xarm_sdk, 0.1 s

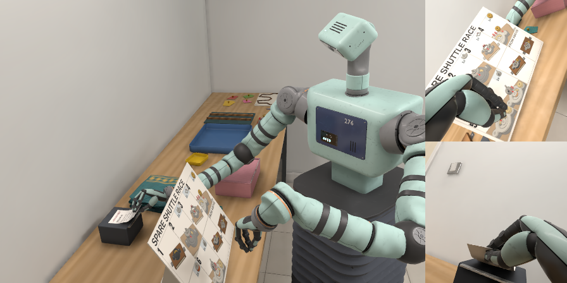R 642 -394 110, 88 13 -46, 46 -51 73, 0, tips 12 32 104, 17 41 105, 3 43 106. L 515 72 190, 0 0 -100, -31 95 0, 0, tips 12 -35 103, 19 -42 105, 3 -41 105. Base. Camera 979 665 821, -49 -77 -40, -83 56 -6
right.set_servo_cartesian([641.9, -393.9, 109.8, 122.0, -30.6, 81.0])
right.set_gripper_position(0)
right.move_thumb(12.5, 32.3, 104.4)
right.move_index(17.4, 41.0, 105.1)
right.move_middle(2.9, 42.6, 105.7)
left.set_servo_cartesian([514.7, 71.7, 189.7, -179.9, 0.1, -162.1])
left.set_gripper_position(0)
left.move_thumb(11.7, -35.4, 103.1)
left.move_index(18.8, -41.6, 105.1)
left.move_middle(3.0, -40.8, 105.2)
base.move(0.0, 0.0, 0.0)

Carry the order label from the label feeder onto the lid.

right.set_servo_cartesian([639.2, -392.7, 140.6, 122.0, -30.6, 81.0])
right.set_gripper_position(1)
right.move_thumb(13.6, 39.3, 102.2)
right.move_index(16.9, 37.2, 103.8)
right.move_middle(3.2, 39.8, 104.3)
left.set_servo_cartesian([514.3, 69.4, 216.3, -179.9, 0.0, -162.2])
left.move_thumb(12.5, -38.3, 102.4)
left.move_index(18.3, -39.8, 104.4)
left.move_middle(3.1, -40.2, 105.0)
base.move(-0.1, 0.0, 0.0)
